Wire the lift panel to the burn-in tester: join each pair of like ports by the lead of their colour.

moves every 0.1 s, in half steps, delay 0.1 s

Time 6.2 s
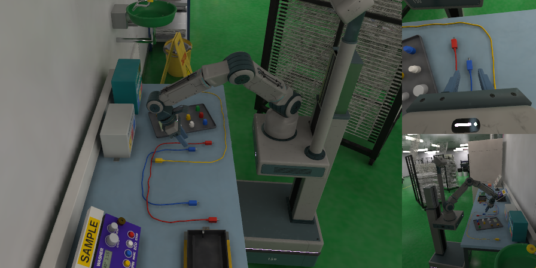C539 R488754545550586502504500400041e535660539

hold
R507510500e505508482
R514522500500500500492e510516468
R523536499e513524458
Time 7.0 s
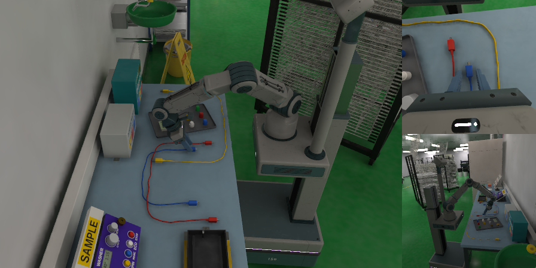C539 R494763545550587502504500400033e537664531

R503504500500498500497
hold
hold
R500500500500500500470
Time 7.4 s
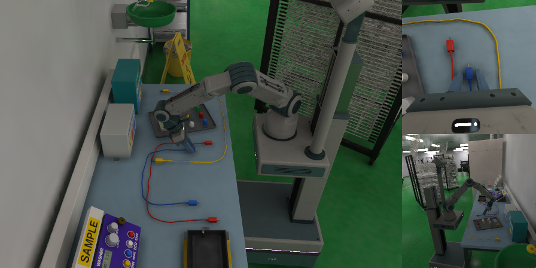C539 R495764545550587502505500400030e537664530

hold
hold
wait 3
R499486502
R496472502500496500500
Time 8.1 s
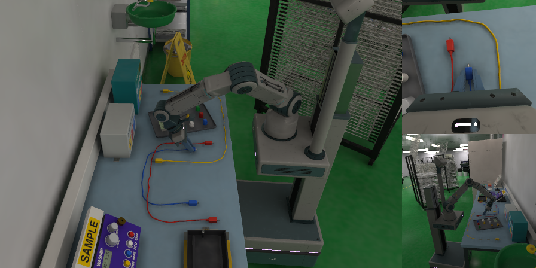C539 R495764545550586502505500400016e537664530

R493464507500474500500
R486464512500450500500
R480460518502430501500
R474456523502418501500
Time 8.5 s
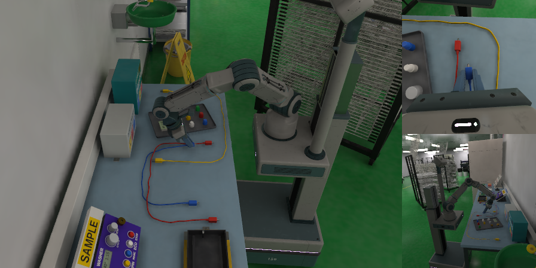C539 R493757546549587512524500403016e539662531

R466462528500414500500
R455470532500412500500
R448478532500412500500
R447486531502414501500
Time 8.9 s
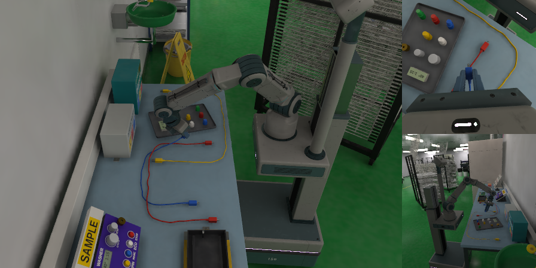C539 R484749553529587540581500442016e545656532

R444492532502414501500
R444496532500412500500
R443496529500412500500
R443498529500414500500
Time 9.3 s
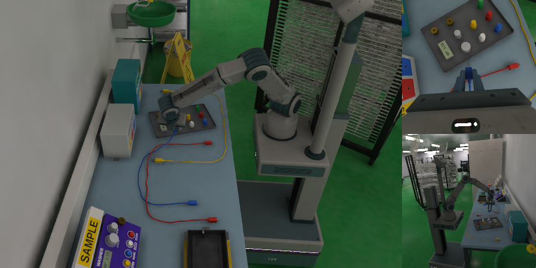C539 R474747559503587550600500495016e548652535

R443500526500414500500
R444500524500412500500
R445498523500412500500
R448500522500414500500
